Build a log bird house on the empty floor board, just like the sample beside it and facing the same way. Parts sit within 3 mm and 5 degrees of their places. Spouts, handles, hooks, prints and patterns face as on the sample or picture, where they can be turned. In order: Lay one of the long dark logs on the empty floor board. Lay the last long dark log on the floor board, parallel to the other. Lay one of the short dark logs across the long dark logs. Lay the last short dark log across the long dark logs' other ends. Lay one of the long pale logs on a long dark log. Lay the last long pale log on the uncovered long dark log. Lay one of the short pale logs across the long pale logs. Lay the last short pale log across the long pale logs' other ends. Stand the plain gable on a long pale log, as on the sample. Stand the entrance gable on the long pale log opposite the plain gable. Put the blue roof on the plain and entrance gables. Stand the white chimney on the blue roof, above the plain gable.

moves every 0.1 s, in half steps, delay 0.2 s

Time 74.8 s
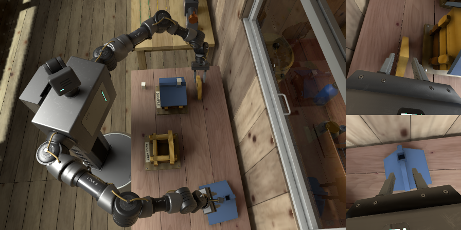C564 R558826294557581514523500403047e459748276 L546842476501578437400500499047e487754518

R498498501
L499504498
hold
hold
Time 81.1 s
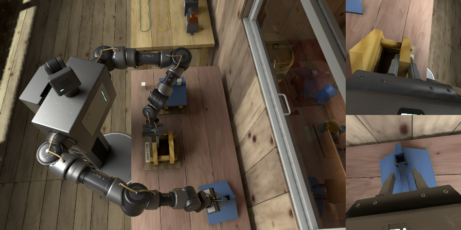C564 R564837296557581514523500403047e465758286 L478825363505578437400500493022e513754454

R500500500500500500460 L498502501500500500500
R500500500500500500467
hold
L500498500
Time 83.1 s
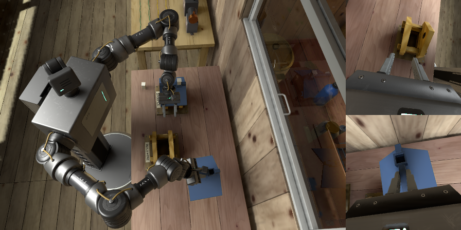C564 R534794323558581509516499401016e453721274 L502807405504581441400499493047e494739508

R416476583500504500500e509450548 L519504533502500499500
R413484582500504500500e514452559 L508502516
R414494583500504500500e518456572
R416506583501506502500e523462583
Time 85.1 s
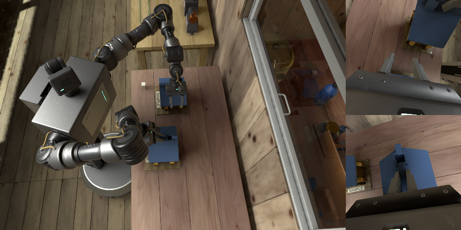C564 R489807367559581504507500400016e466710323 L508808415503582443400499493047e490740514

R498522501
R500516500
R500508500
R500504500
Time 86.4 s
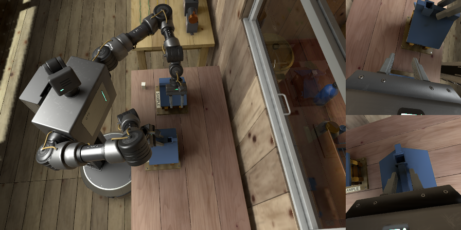C564 R489812366559581504507500400046e468714324 L508808415503582443400499493047e490740514

R498492501 L501492504
R496480500 L506480511
R493458494500498500500 L507462531
R490434485500496500500 L504442556502502499500
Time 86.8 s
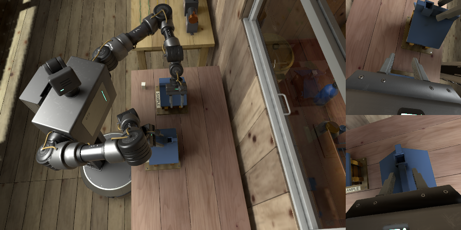C564 R489811367559581504507500400046e467713324 L509807416503582443400499493047e489739515

R486428463500490500500 L493432577
R484448435500480500500 L479436591502504499500
R486476411501474502500e455508335 L466450598
R488504400501472502500e450544316 L456464600503504501500
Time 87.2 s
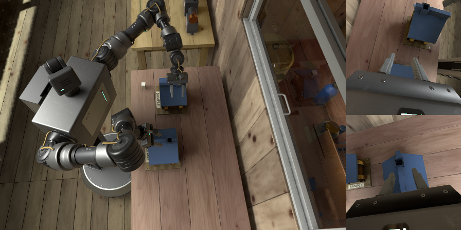C564 R486798360558581508515500401046e461704309 L508795431503582443400500495047e477737525

R489522402501472502500e440574317 L447480599503504501500
R488532406499472503500e426598320 L440492602503504501500
R489534414498474501500e414598344 L433506600503506501500
R490536423498478501500 L427520596
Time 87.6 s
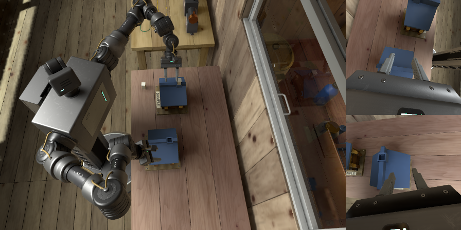C564 R484801340554582520534500406046e449717271 L498789451502583444400500497047e458744538

R492530439500482500500 L424532588503504501500
R495520459500488500500 L424546582502504499500e392554525
R499510479500492500500 L423558574503506501500e387530519
R500504494 L425570567e383506514
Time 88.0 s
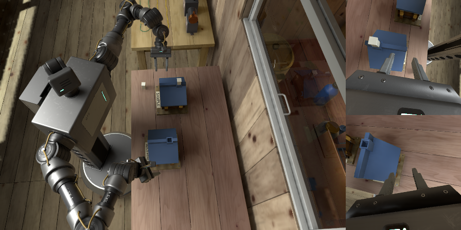C564 R482807327551582526546500411046e433732251 L483795469501583444400501500047e437756545

L427578555503504501500e384492505
L431584543e396476501
L435592531502502499500e416472499
L441598518
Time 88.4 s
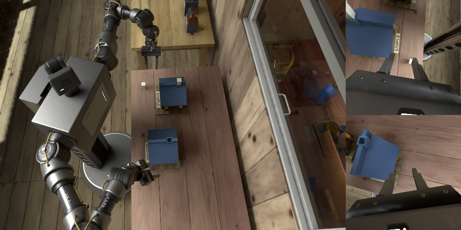C564 R482808326550582527547500412046e431733250 L466813482499584445400500503047e414756547

L450598508502502499500
L461592498
L474572493e500518500
L486550490e502518499
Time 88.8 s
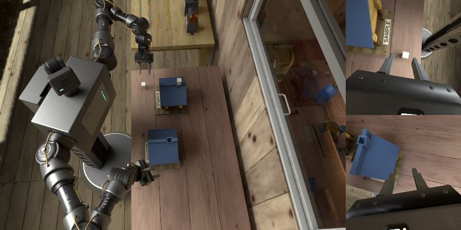C564 R482808326550582527547500412046e432733250 L457830483498584446400500504047e405755546

L495526491
hold
L499500498
hold
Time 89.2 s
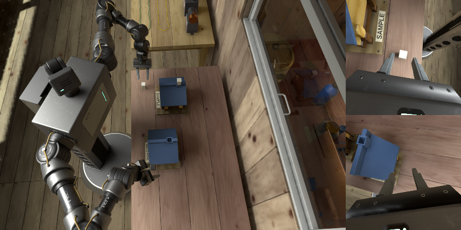C564 R482808326550582527547500412046e431733250 L455837482498584446400500504047e406757546

hold
L501516491
L500534483499502503500
L500548477
L499550475e537518501
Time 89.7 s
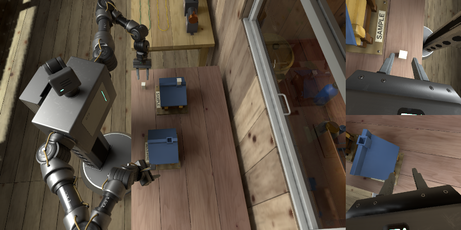C564 R482808326550582527547500412046e432733250 L455840480498584446400500504047e408758547

L499542479e522518500
L499526485
L498512494
hold
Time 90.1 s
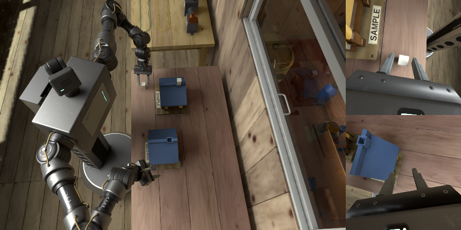C564 R482808326550582527547500412046e432733250 L455849476497584445400499505047e414761547

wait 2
L500500500500500500460
L500500500500500500460
L500500500500500500460
hold
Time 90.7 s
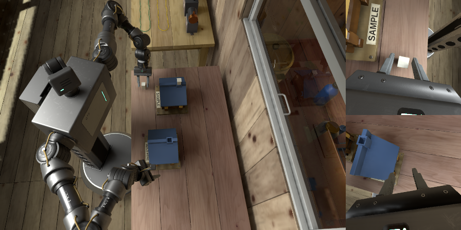C564 R482808326550582527547500412046e432733250 L455850476497584445400499505047e415761547

L500500500500500500466
hold
L500492500
L504476500
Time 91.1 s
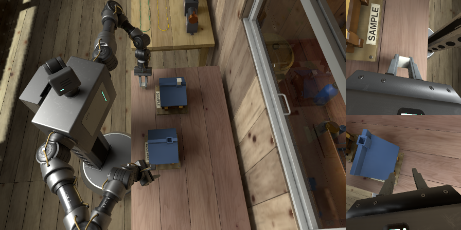C564 R482808326550582527547500412046e432733250 L455850476497584445400499505025e415761547

L511452502
L522426500
L532406501e496482501
L537396497500500500500e507486502
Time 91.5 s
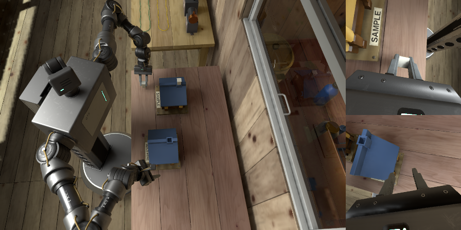C564 R482808326550582527547500412046e432733250 L457843476497584445400499505024e413758547

L542394493e522490502
L545394490e537488503
L546396487e546480502
L548396480e556472501
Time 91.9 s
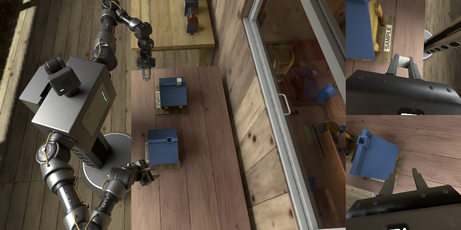C564 R482808326550582527547500412046e432733250 L464822475497584446400500504024e417756547

L548396475500498500500e565480497
L549400471e576488493
L551398466e588482489
L552402461498500501500e596480483
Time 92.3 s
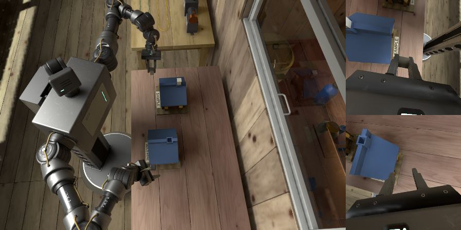C564 R482808326550582527547500412046e432733250 L474801472498584446400500503024e429752547

L544418464
L529446474
L516468481500498500500
L512476487
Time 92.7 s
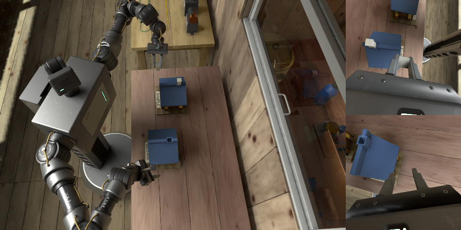C564 R482808326550582527547500412046e432733250 L484783465498584446400500503024e445748543

L514476486
L514476486
L515476484
L516470481
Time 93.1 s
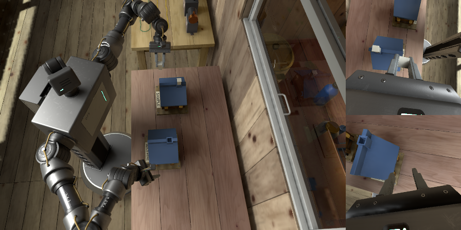C564 R482808326550582527547500412046e432733250 L486778462499584446400500502024e451746541

L529448468e548464475
L541428450500498500500e562440466
L552418434e569422455
L550424423500496500500e560418450
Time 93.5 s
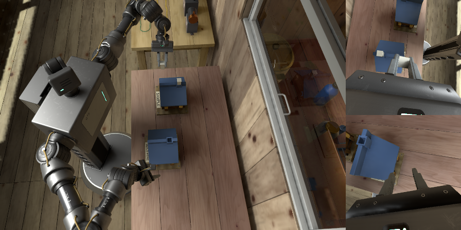C564 R482808326550582527547500412046e432733250 L492768455499584445400500502024e460739537

L547432420e548414446
L544436417499496498500e539412445
L542446412e535414440
L541454404499496498500e539426432
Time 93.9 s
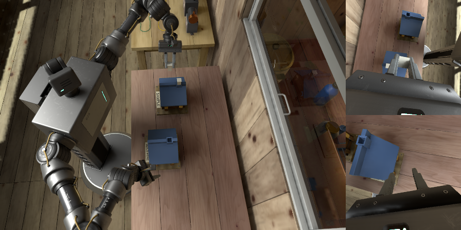C564 R482808326550582527547500412046e432733250 L502753439499584446400499500024e471721525

L536468397e545442426
L532480392497496499500e549458424
L526496388e555474420
R500500500 L518512389497496499500
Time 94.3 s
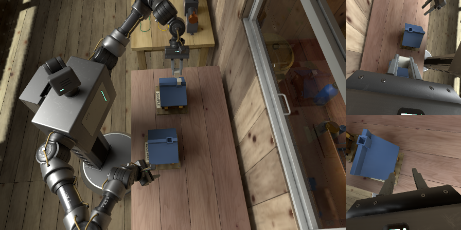C564 R482808326550582527547500412046e432733250 L510746419501584446400500498024e480707510

L511528391
L503542394498498501500
L495556401498498501500
L487566409
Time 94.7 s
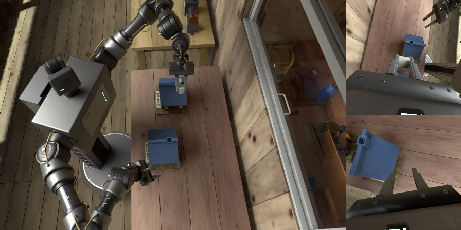C564 R482808326550582527547500412046e431733250 L512749399503584446400500496024e491705493

L482576417499498498500
L476584426
L473590433498498501500e537536439
L470594443498498501500e533540441
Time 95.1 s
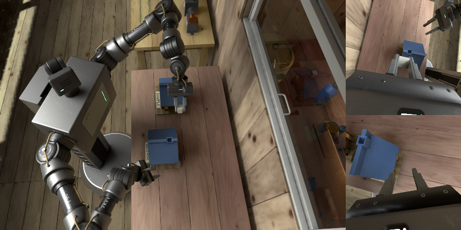C564 R482808326550582527547500412046e431733250 L510763381504584446400501494024e500709478

L467600451e533546445
L465598458
L467590470
L473578478
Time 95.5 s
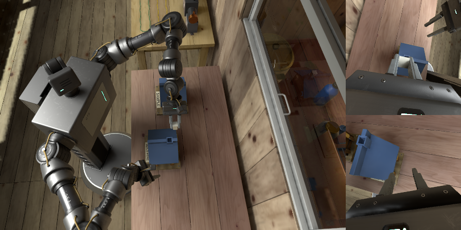C564 R482808326550582527547500412046e431733250 L504783369504584446400500493024e506718467

L481556488
L487536494
L496514500
hold
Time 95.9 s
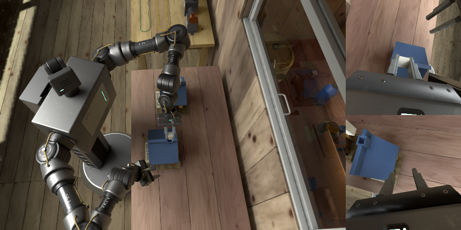C564 R482808326550582527547500412046e431733250 L499797365504584446400500493024e510726461

hold
hold
L502512499500498500500
L503524501
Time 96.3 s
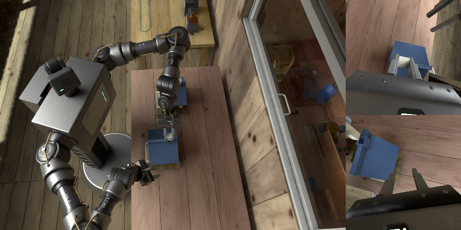C564 R482808326550582527547500412046e431733250 L499798365504584445400500493024e510727461

L501530502501498502500
L501528502
L500524500
L500516500
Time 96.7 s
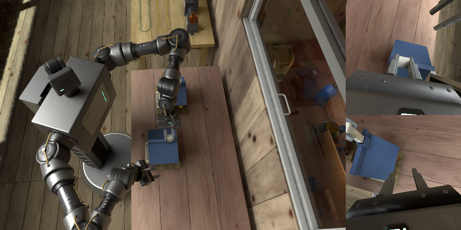C564 R482808326550582527547500412046e431733250 L499803365504584446400500492024e511731461

L500510500
L500506500
hold
hold
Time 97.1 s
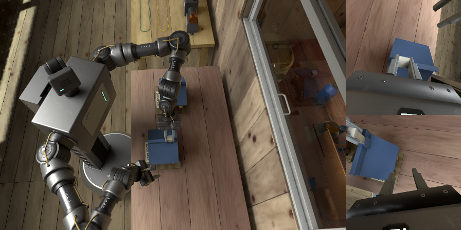C564 R482808326550582527547500412046e431733250 L499806365504584446400500492024e511733460

L500502500500500500522
hold
hold
hold
hold
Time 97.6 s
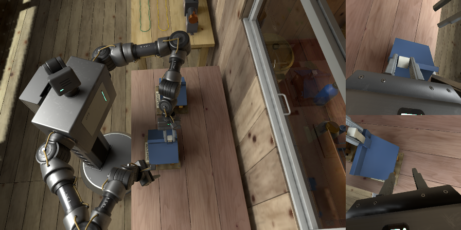C564 R482808326550582527547500412046e431733250 L499806365504584446400499492045e511733461

L498498501
L499490503
L500476504e495474508
L500452513
L499428526
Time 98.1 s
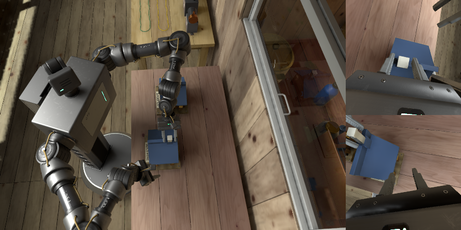C564 R482808326550582527547500412046e431733250 L499805365504584446400500492046e511731461

L502414546
L504416569
L506426579
L508440578
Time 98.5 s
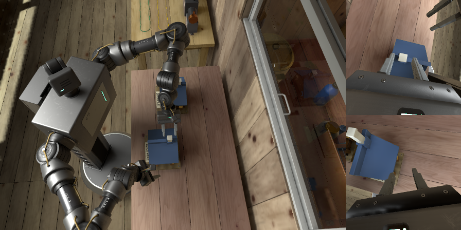C564 R482808326550582527547500412046e431733250 L499790372504584446400500492046e506720472

L506456562e468478569
L505470541
L501484521
L501494508
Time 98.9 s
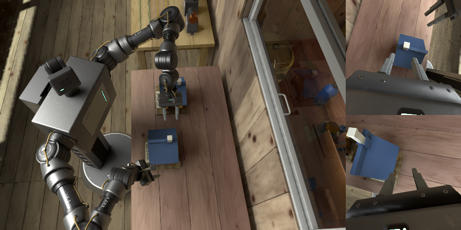C564 R482808326550582527547500412046e431733250 L501778387504584445400500492046e500716486

hold
hold
hold
L498500501
